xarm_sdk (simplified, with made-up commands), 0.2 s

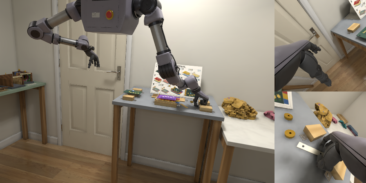R 413 -522 0, 0 0 -100, 60 -80 0, 5, tips 15 31 108, 22 57 110, 5 44 67, -11 40 59, -27 38 54. L 291 343 216, 0 0 -100, -100 0 0, 96, tips 15 12 123, 26 -105 124, 5 -106 125, -16 -106 122, -40 -102 103. Base. Camera -929 -612 400, 89 39 -24, 42 -90 7
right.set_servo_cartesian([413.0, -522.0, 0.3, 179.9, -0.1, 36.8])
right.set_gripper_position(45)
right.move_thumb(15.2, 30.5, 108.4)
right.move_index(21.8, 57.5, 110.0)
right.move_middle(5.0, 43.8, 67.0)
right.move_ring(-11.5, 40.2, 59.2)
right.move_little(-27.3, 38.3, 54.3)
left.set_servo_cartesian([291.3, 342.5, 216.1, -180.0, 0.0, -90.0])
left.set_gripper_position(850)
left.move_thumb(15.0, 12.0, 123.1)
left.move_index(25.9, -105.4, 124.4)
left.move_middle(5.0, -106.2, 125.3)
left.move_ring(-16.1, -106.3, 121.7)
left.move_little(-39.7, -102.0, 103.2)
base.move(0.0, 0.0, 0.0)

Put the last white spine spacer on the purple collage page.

right.set_servo_cartesian([413.0, -522.0, 15.3, 179.9, 0.0, 36.9])
right.set_gripper_position(0)
right.move_thumb(16.2, 38.5, 105.2)
right.move_index(20.8, 49.5, 106.0)
right.move_middle(5.0, 43.7, 64.0)
right.move_ring(-11.5, 41.2, 57.2)
right.move_little(-27.3, 39.3, 52.3)
left.set_servo_cartesian([291.2, 342.5, 216.1, -180.0, 0.0, -90.0])
base.move(0.0, 0.2, 0.0)
